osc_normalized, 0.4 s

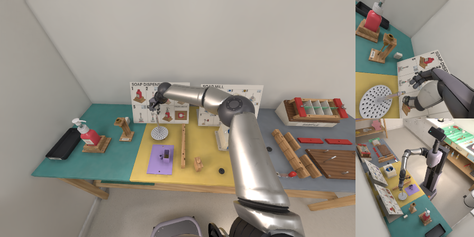R 645 5 225, 0 0 -100, 86 51 0, 28, tips 12 19 105, 20 59 105, 5 59 105, -9 34 55. Base. Head -12 46. Camera 130 -17 682, 68 -14 -72, -20 -98 0

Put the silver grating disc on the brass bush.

[-0.006, 0.001, -0.197, 0.015, -0.002, -0.001, 0.31, 0.000, 0.000, 0.000, 0.000, 0.000, 0.000, 0.000, 0.000, 0.000, 0.000, 0.000, 0.000, 0.000, 0.000, 0.000, 0.000, 0.000]
